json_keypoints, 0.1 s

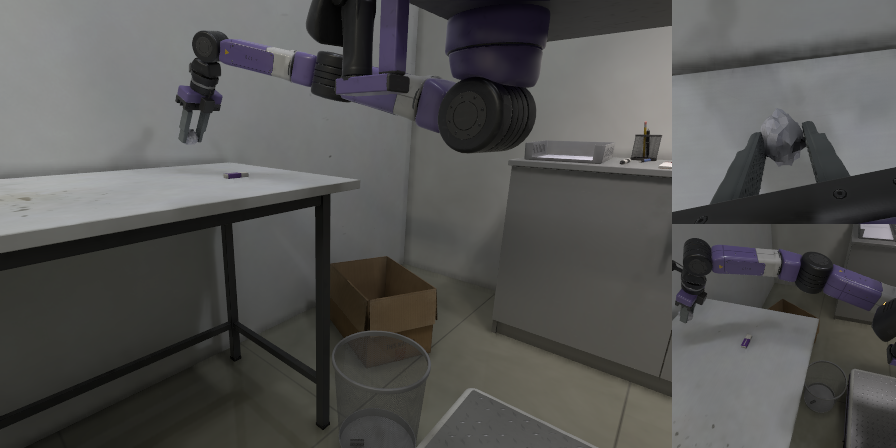R 1110 129 846, 49 6 -87, 13 -99 0, 40. Camera 55 645 882, 66 -71 -26, -73 -68 1
{"arm": {"points": [1051.6, 121.4, 950.1, 1106.6, 158.1, 845.6, 1114.2, 99.0, 845.8]}}

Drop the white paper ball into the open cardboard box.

{"arm": {"points": [1050.7, 115.6, 950.3, 1105.9, 151.0, 845.8, 1113.2, 94.9, 846.0]}}
